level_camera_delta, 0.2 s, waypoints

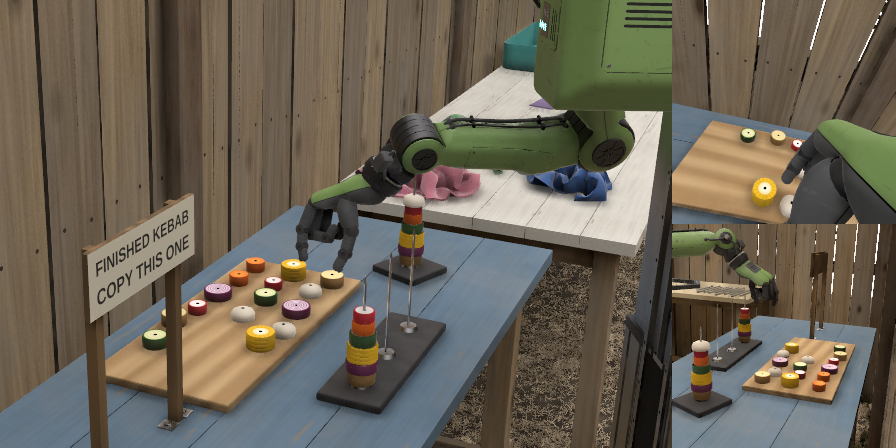R 0 626 1540, -20 94 -28, -82 0 57, 30, tips 15 16 125, 15 78 126, 6 44 74, -10 40 66. Base. Camera 802, 1 35 94, 100 -3 0

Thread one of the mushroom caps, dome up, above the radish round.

R460570560500508500500t500500500i500500500m500500500r500500500 B500500500
